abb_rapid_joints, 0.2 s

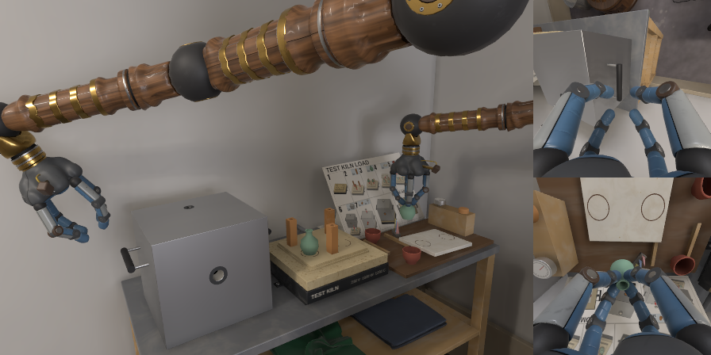R joints 61 65 -94 82 66 -83 -21, 710 -456 140, 1 0 -100, 72 69 1, 13, tips 0 -16 178, 17 0 179, 0 17 179, -16 0 179. L joints 13 84 98 52 -78 -105 -110, 718 602 300, 0 -46 -89, -71 63 -32, 47, tips 0 34 179, 34 0 178, 0 -34 178, -34 0 178. Torso joints 482. Base. Camera -170 613 600, 85 -46 -26, -49 -87 -5
T_ROB_R: MoveAbsJ [61.3,65.4,-93.6,81.6,65.8,-82.6,-21.4], vmax, fine, tool0;
T_ROB_R: g_MoveTo 13.3;
T_ROB_R: Set_thumb [0.0,-15.7,178.5];
T_ROB_R: Set_index [16.9,0.3,178.6];
T_ROB_R: Set_middle [-0.1,17.1,178.7];
T_ROB_R: Set_ring [-15.7,-0.1,178.8];
T_ROB_L: MoveAbsJ [12.7,83.8,97.8,52.3,-78.3,-104.6,-109.7], vmax, fine, tool0;
T_ROB_L: g_MoveTo 47.5;
T_ROB_L: Set_thumb [0.0,33.5,178.8];
T_ROB_L: Set_index [33.5,0.0,178.4];
T_ROB_L: Set_middle [0.0,-33.5,178.4];
T_ROB_L: Set_ring [-33.5,0.0,178.4];
Set_torso [482.1];
Set_base [0.0,0.0,0.0];

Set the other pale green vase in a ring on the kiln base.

T_ROB_R: MoveAbsJ [60.0,66.8,-93.9,87.2,66.9,-85.1,-17.0], vmax, fine, tool0;
T_ROB_R: g_MoveTo 0.0;
T_ROB_R: Set_thumb [0.0,-2.1,170.8];
T_ROB_R: Set_index [-3.5,0.1,166.1];
T_ROB_R: Set_middle [0.1,-3.9,166.3];
T_ROB_R: Set_ring [5.3,0.1,165.7];
T_ROB_L: MoveAbsJ [12.7,83.9,97.8,52.3,-78.3,-104.7,-109.6], vmax, fine, tool0;
T_ROB_L: g_MoveTo 48.0;
T_ROB_L: Set_index [33.7,0.0,178.4];
T_ROB_L: Set_middle [0.0,-33.7,178.4];
T_ROB_L: Set_ring [-33.7,0.0,178.4];
Set_torso [480.9];
Set_base [-0.1,0.0,0.0];
